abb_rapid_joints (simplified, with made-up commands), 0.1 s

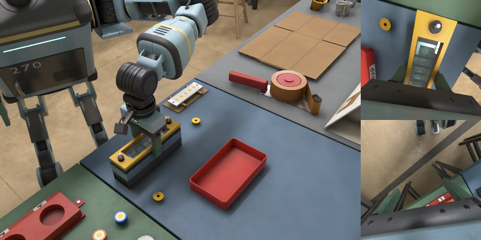R joints 140 47 -85 127 -71 97 -98, 394 -177 157, 0 0 -100, 0 100 0, 110. L joints 139 37 -108 98 -79 80 -7, 541 189 59, -1 0 -100, -90 -43 1, 58. Torso joints 295. Base. Camera 1181 37 715, -70 27 -66, 40 91 -5
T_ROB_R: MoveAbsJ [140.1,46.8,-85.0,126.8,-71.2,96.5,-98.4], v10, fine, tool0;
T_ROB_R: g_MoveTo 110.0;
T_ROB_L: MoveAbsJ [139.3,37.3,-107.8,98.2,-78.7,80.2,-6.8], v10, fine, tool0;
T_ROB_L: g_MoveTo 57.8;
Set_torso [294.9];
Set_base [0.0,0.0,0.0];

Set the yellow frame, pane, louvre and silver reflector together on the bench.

T_ROB_R: MoveAbsJ [140.1,46.8,-85.0,126.9,-71.2,96.5,-98.3], v10, fine, tool0;
T_ROB_L: MoveAbsJ [139.8,37.4,-107.5,98.3,-78.3,80.8,-6.9], v20, fine, tool0;
T_ROB_L: g_MoveTo 47.8;
